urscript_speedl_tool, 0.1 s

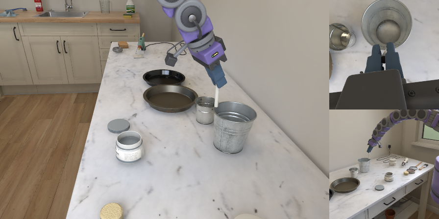R 158 252 614, 49 85 18, 36 0 -93, 10. Base. Camera 487, 1 49 87, 100 -3 0

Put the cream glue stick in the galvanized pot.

speedl(in_tool([0.005, 0.004, 0.013, 0.00, 0.00, 0.00]), a=5)
rq_move(255)
set_base([0.169, 0.032, 0.00])
